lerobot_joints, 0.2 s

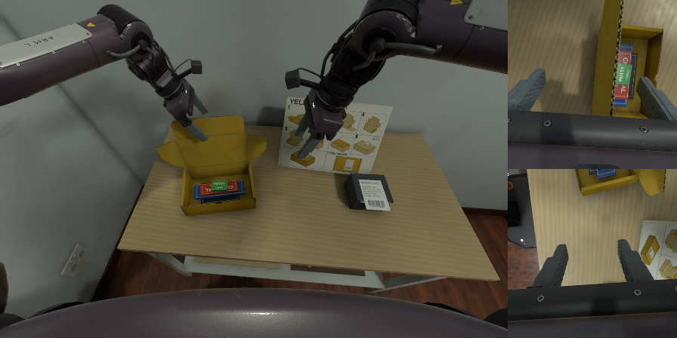R joints 118 42 -108 106 -71 26 68, 477 -115 321, 0 26 -97, 100 -1 0, 59. L joints 102 37 -105 73 -66 29 50, 607 152 266, 4 -42 -91, -99 -13 1, 110. Torso joints 778. Base. Head 0 54. Camera 130 0 699, 58 0 -82, 0 -100 0
{"right_j1.pos": 118.0, "right_j2.pos": 42.2, "right_j3.pos": -107.5, "right_j4.pos": 106.1, "right_j5.pos": -71.1, "right_j6.pos": 26.4, "right_j7.pos": 68.0, "right_grip.pos": 54, "left_j1.pos": 102.1, "left_j2.pos": 36.6, "left_j3.pos": -105.2, "left_j4.pos": 72.9, "left_j5.pos": -66.1, "left_j6.pos": 29.4, "left_j7.pos": 49.8, "left_grip.pos": 100, "t1.pos": 778.2, "forward.pos": 0.0, "left.pos": 0.0, "turn_left.pos": 0.0, "pan.pos": 0.1, "tilt.pos": 54.4}

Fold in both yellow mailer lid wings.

{"right_j1.pos": 118.0, "right_j2.pos": 42.2, "right_j3.pos": -107.5, "right_j4.pos": 106.1, "right_j5.pos": -71.1, "right_j6.pos": 26.4, "right_j7.pos": 67.9, "right_grip.pos": 54, "left_j1.pos": 99.9, "left_j2.pos": 37.1, "left_j3.pos": -105.1, "left_j4.pos": 73.4, "left_j5.pos": -64.3, "left_j6.pos": 27.7, "left_j7.pos": 49.8, "left_grip.pos": 100, "t1.pos": 778.3, "forward.pos": -0.1, "left.pos": 0.1, "turn_left.pos": 0.0, "pan.pos": 0.1, "tilt.pos": 54.4}
